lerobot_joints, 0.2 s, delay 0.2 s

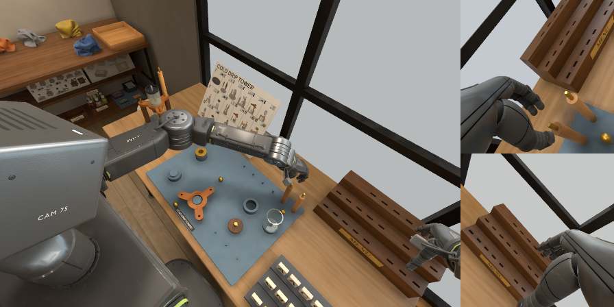R joints 128 80 -115 98 -93 67 -162, 519 -443 335, 0 0 -100, 100 0 0, 81, tips 13 -10 103, 18 89 104, 3 90 105, -11 90 102, -24 88 86. L joints 84 1 -91 67 62 -57 41, 597 -132 179, 0 0 -100, -84 54 0, 32, tips 13 -17 105, 20 -61 105, 5 -62 106, -8 -34 55, -18 -33 50. Torso joints 751. Base. Camera 141 -205 820, 48 39 -78, 66 -75 3
{"right_j1.pos": 128.4, "right_j2.pos": 80.3, "right_j3.pos": -115.0, "right_j4.pos": 97.8, "right_j5.pos": -93.3, "right_j6.pos": 66.6, "right_j7.pos": -161.9, "right_grip.pos": 100, "right_thumb_x.pos": 12.6, "right_thumb_y.pos": -10.4, "right_thumb_z.pos": 103.3, "right_index_x.pos": 17.7, "right_index_y.pos": 89.0, "right_index_z.pos": 104.3, "right_middle_x.pos": 3.3, "right_middle_y.pos": 89.6, "right_middle_z.pos": 105.3, "right_ring_x.pos": -10.5, "right_ring_y.pos": 89.9, "right_ring_z.pos": 102.2, "right_little_x.pos": -23.7, "right_little_y.pos": 87.8, "right_little_z.pos": 85.8, "left_j1.pos": 83.8, "left_j2.pos": 1.3, "left_j3.pos": -90.9, "left_j4.pos": 67.2, "left_j5.pos": 61.6, "left_j6.pos": -56.5, "left_j7.pos": 40.9, "left_grip.pos": 40, "left_thumb_x.pos": 12.9, "left_thumb_y.pos": -16.8, "left_thumb_z.pos": 104.8, "left_index_x.pos": 19.8, "left_index_y.pos": -61.1, "left_index_z.pos": 105.1, "left_middle_x.pos": 4.9, "left_middle_y.pos": -61.9, "left_middle_z.pos": 105.5, "left_ring_x.pos": -8.4, "left_ring_y.pos": -33.9, "left_ring_z.pos": 55.5, "left_little_x.pos": -18.1, "left_little_y.pos": -32.8, "left_little_z.pos": 49.9, "t1.pos": 750.6, "forward.pos": 0.0, "left.pos": 0.0, "turn_left.pos": 0.0}

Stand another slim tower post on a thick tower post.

{"right_j1.pos": 128.4, "right_j2.pos": 80.3, "right_j3.pos": -115.0, "right_j4.pos": 97.8, "right_j5.pos": -93.3, "right_j6.pos": 66.6, "right_j7.pos": -161.9, "right_grip.pos": 100, "right_thumb_x.pos": 12.5, "right_thumb_y.pos": -10.3, "right_thumb_z.pos": 103.3, "right_index_x.pos": 17.8, "right_index_y.pos": 89.0, "right_index_z.pos": 104.3, "right_middle_x.pos": 3.3, "right_middle_y.pos": 89.6, "right_middle_z.pos": 105.3, "right_ring_x.pos": -10.6, "right_ring_y.pos": 89.9, "right_ring_z.pos": 102.2, "right_little_x.pos": -23.7, "right_little_y.pos": 87.8, "right_little_z.pos": 85.8, "left_j1.pos": 79.4, "left_j2.pos": 0.7, "left_j3.pos": -92.9, "left_j4.pos": 65.6, "left_j5.pos": 57.3, "left_j6.pos": -53.1, "left_j7.pos": 42.1, "left_grip.pos": 40, "left_thumb_x.pos": 13.0, "left_thumb_y.pos": -16.8, "left_thumb_z.pos": 104.9, "left_index_x.pos": 19.8, "left_index_y.pos": -61.1, "left_index_z.pos": 105.1, "left_middle_x.pos": 4.9, "left_middle_y.pos": -61.8, "left_middle_z.pos": 105.5, "left_ring_x.pos": -8.5, "left_ring_y.pos": -33.9, "left_ring_z.pos": 55.6, "left_little_x.pos": -17.5, "left_little_y.pos": -32.3, "left_little_z.pos": 50.0, "t1.pos": 750.6, "forward.pos": -0.1, "left.pos": -0.2, "turn_left.pos": 0.0}
